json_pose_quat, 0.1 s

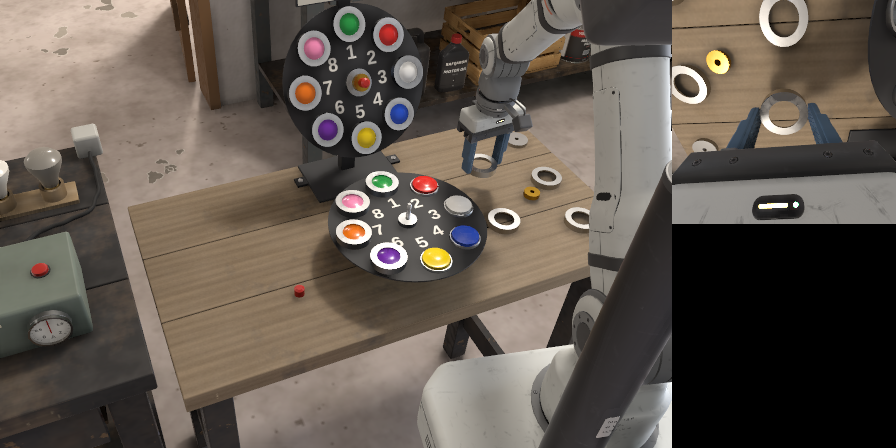R 587 -26 72, 0 0 -100, -26 97 0, 58. Camera -356 446 847, 72 -15 -68, -18 -98 2
{"arm": {"position": [0.587, -0.026, 0.072], "rotation": [0.002, -0.132, 0.991, -0.002], "gripper": 0.058}}

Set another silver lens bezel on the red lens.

{"arm": {"position": [0.566, 0.018, 0.099], "rotation": [0.002, -0.149, 0.989, -0.002], "gripper": 0.052}}
